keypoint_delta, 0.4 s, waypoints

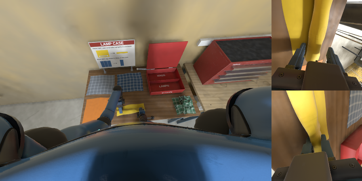R 51 890 236, -6 75 66, -8 -66 75, 24. L -143 876 233, 7 81 -59, 8 -59 -80, 56. Base. Head -6 63. Camera 920, 0 89 45, 100 0 0

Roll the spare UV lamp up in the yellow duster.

R496482524506523448506545452 L504479463495551547492515576 B499500500
